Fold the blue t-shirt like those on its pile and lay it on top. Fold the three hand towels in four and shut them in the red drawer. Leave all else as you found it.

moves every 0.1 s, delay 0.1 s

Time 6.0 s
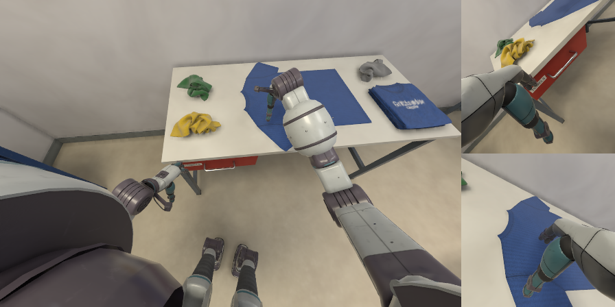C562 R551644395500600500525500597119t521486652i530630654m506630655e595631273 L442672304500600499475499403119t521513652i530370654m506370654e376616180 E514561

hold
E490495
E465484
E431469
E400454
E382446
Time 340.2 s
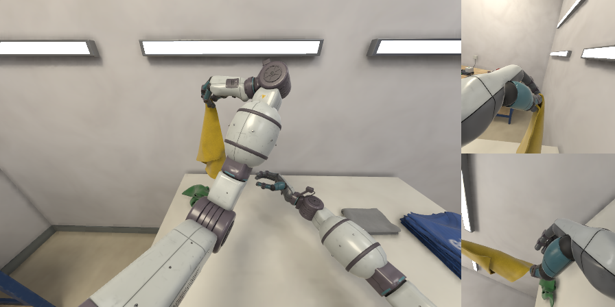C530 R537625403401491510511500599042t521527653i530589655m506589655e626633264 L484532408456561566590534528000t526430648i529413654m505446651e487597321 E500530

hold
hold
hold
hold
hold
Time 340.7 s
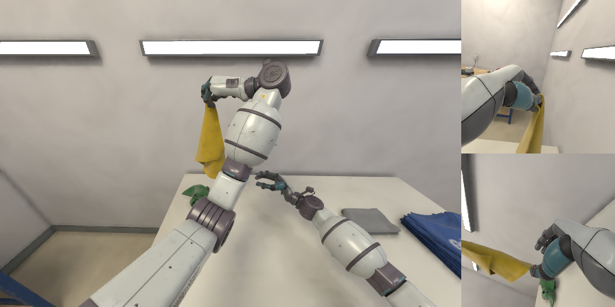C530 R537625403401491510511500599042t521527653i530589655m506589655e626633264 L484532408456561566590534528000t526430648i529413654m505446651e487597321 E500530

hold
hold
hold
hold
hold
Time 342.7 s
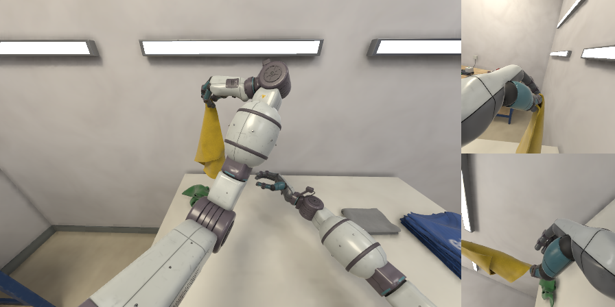C530 R537625403401491510511500599042t521527653i530589655m506589655e626633264 L484532408456561566590534528000t526430648i529413654m505446651e487597321 E500530

hold
hold
hold
hold
hold
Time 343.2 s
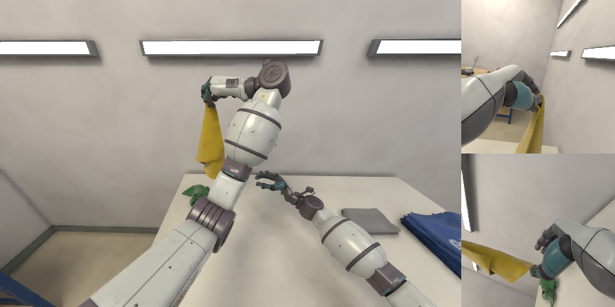C530 R537625403401491510511500599042t521527653i530589655m506589655e626633264 L484532408456561566590534528000t526430648i529413654m505446651e487597321 E500530

hold
hold
hold
hold
hold
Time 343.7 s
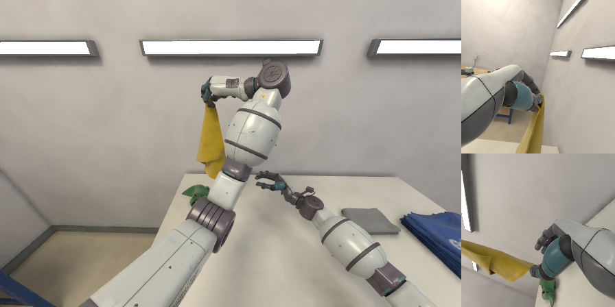C530 R537625403401491510511500599042t521527653i530589655m506589655e626633264 L484532408456561566590534528000t526430648i529413654m505446651e487597321 E500530

hold
hold
hold
hold
hold
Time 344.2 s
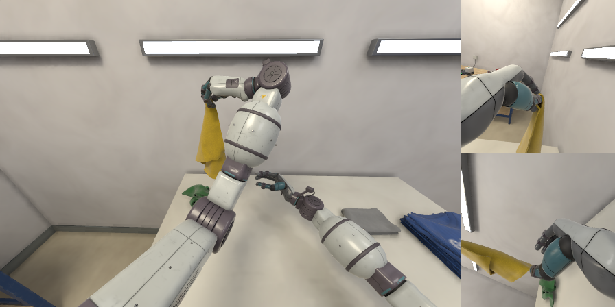C530 R537625403401491510511500599042t521527653i530589655m506589655e626633264 L484532408456561566590534528000t526430648i529413654m505446651e487597321 E500530

hold
hold
hold
hold
hold
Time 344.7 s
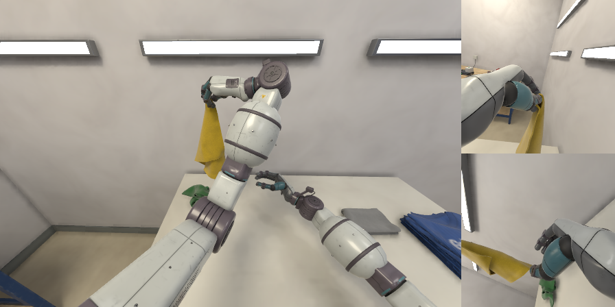C530 R537625403401491510511500599042t521527653i530589655m506589655e626633264 L484532408456561566590534528000t526430648i529413654m505446651e487597321 E500530

hold
hold
hold
hold
hold
hold
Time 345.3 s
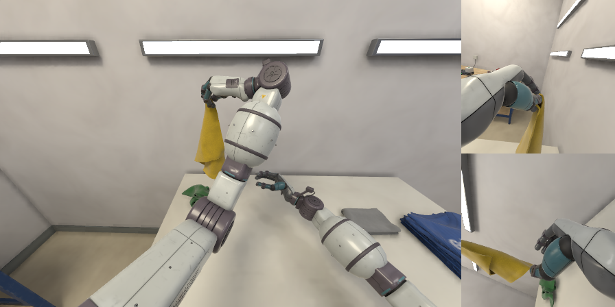C530 R537625403401491510511500599042t521527653i530589655m506589655e626633264 L484532408456561566590534528000t526430648i529413654m505446651e487597321 E500530

hold
hold
hold
hold
hold
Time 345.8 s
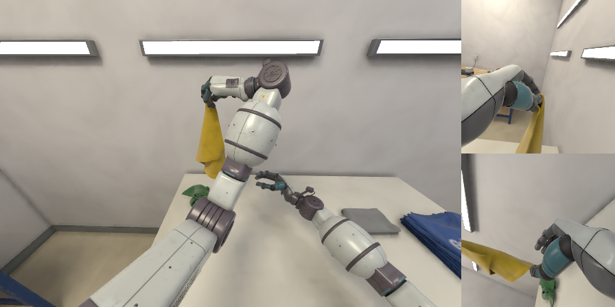C530 R537625403401491510511500599042t521527653i530589655m506589655e626633264 L484532408456561566590534528000t526430648i529413654m505446651e487597321 E500530

hold
hold
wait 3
R496500494500502500500
R491501487500506501500
R485502479501509503500
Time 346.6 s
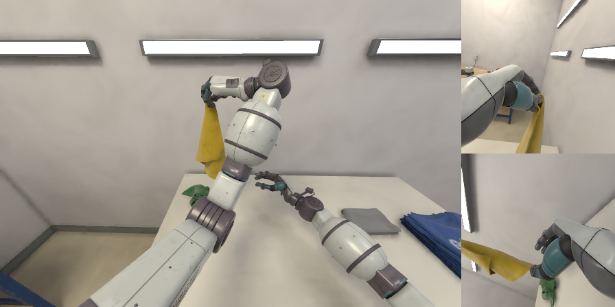C530 R536625401401491513513500599042t521527653i530589655m506589655e626634263 L484532408456561566590534528000t526430648i529413654m505446651e487597321 E500530

R481502475501512504500
R479502474501513504500
R479502476501513504500
R478503478502513504500
R478503480502513504500
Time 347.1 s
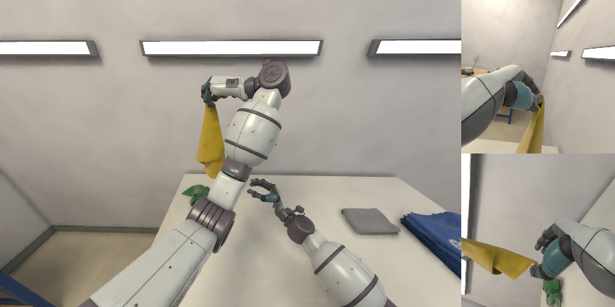C530 R526626389407485534535500594042t521527653i530589655m506589655e620645247 L484532408456561566590534528000t526430648i529413654m505446651e487597321 E500530

R477503482502513504500
R476501483502513503500
R475502483502513503500
R476502485502513503500e425529465
R475502486502514503500e414526464
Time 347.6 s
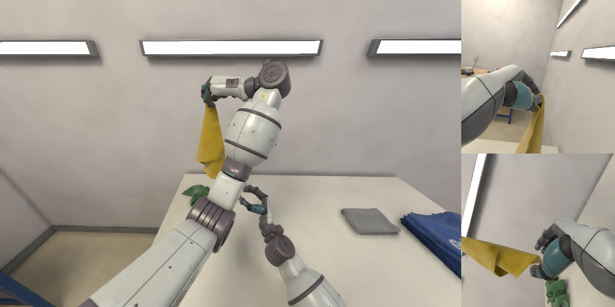C530 R514627381419479555557499582042t521527653i530589655m506589655e595660231 L484532408456561566590534528000t526430648i529413654m505446651e487597321 E500530

R476502488502513503500e413518466
R479502491501511503500e425510473
R485500495501508502500e443504482
R493500498
R498500499
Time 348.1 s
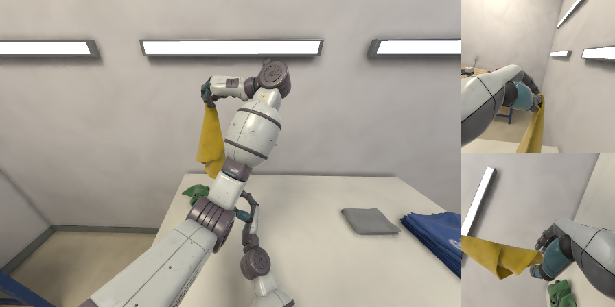C530 R505628376433474569572500570042t521527653i530589655m506589655e558668216 L484532408456561566590534528000t526430648i529413654m505446651e487597322 E500530

hold
R500501500
L499500500
hold
hold
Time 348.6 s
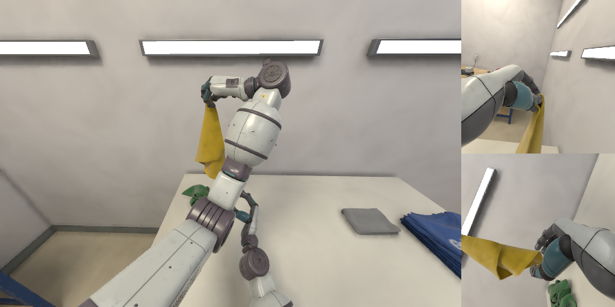C530 R505628376432474569572500570042t521527653i530589655m506589655e555668215 L484532408456561566590534528000t526430648i529413654m505446651e487597321 E500530

hold
hold
hold
hold
hold
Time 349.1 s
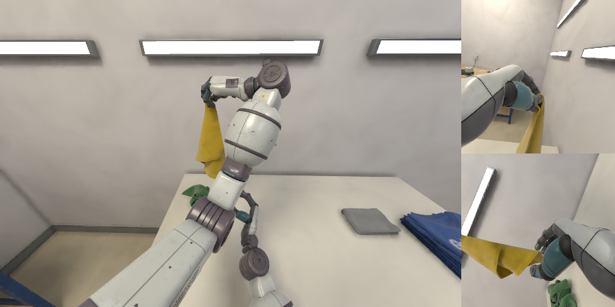C530 R505628376432474569572500570042t521527653i530589655m506589655e555668215 L484532408456561566590534528000t526430648i529413654m505446651e487597321 E500530

hold
hold
hold
hold
hold
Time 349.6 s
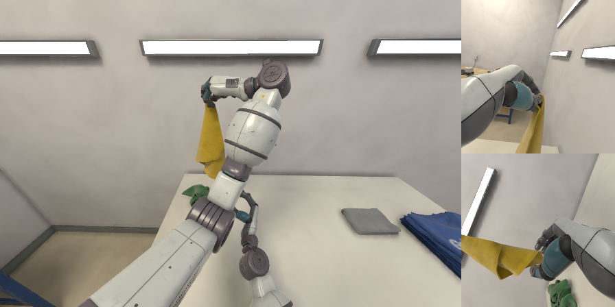C530 R505628376432474569571500570042t521527653i530589655m506589655e555668215 L484532408456561566590534528000t526430648i529413654m505446651e487597321 E500530

hold
hold
hold
hold
hold
